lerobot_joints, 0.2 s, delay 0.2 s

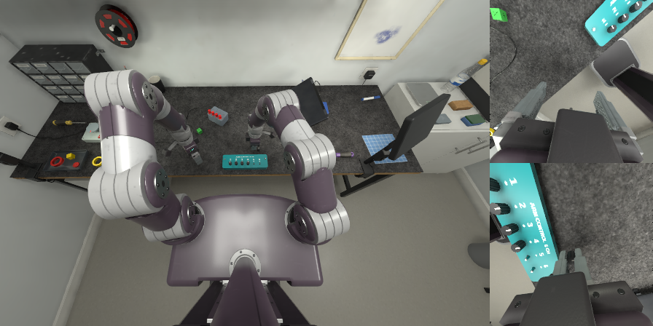R joints -18 55 25 72 0 27 -74, 494 -50 66, 2 0 -100, 100 3 2, 16. L joints 9 10 47 99 0 23 -63, 379 242 183, 1 0 -100, -80 -60 -1, 94. Torso joints 755. Base. Head 0 64. Camera 5 1 859, 43 0 -90, 0 -100 0
{"right_j1.pos": -17.9, "right_j2.pos": 54.9, "right_j3.pos": 24.8, "right_j4.pos": 72.3, "right_j5.pos": -0.5, "right_j6.pos": 26.8, "right_j7.pos": -73.6, "right_grip.pos": 17, "left_j1.pos": 9.4, "left_j2.pos": 9.8, "left_j3.pos": 47.2, "left_j4.pos": 99.4, "left_j5.pos": 0.1, "left_j6.pos": 22.9, "left_j7.pos": -62.6, "left_grip.pos": 100, "t1.pos": 754.9, "forward.pos": 0.0, "left.pos": 0.0, "turn_left.pos": 0.0, "pan.pos": 0.0, "tilt.pos": 64.1}

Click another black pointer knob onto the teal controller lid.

{"right_j1.pos": -21.4, "right_j2.pos": 42.4, "right_j3.pos": 33.1, "right_j4.pos": 88.0, "right_j5.pos": -0.5, "right_j6.pos": 15.9, "right_j7.pos": -69.5, "right_grip.pos": 0, "left_j1.pos": 9.4, "left_j2.pos": 9.9, "left_j3.pos": 47.2, "left_j4.pos": 99.4, "left_j5.pos": 0.1, "left_j6.pos": 22.9, "left_j7.pos": -62.6, "left_grip.pos": 100, "t1.pos": 754.8, "forward.pos": -0.1, "left.pos": -0.1, "turn_left.pos": 0.0, "pan.pos": 0.0, "tilt.pos": 64.1}
